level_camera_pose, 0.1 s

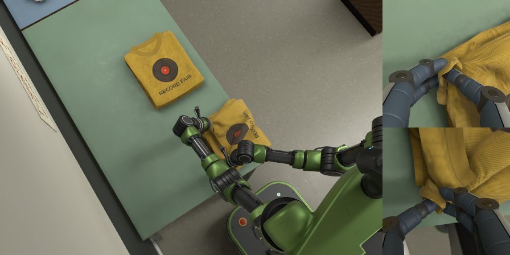R 152 1870 393, 4 99 13, 84 -11 53, 0, tips 0 -17 143, 12 -1 144, -12 1 145. L 31 1870 585, 6 96 26, 99 -10 13, 0, tips 0 5 144, 12 -7 148, -12 -10 145. Base. Camera 2715, -1 96 29, 100 1 0
R538968348504599513584489553000t500500500i500500500m500500500 L508967396506596526599490513000t500500500i500500500m500500500 B500500500

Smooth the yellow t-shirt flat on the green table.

R538971349504599511584491554001t500517493i500487493m500486492 L509971396504597526599492513000t500478488i500521489m500514494
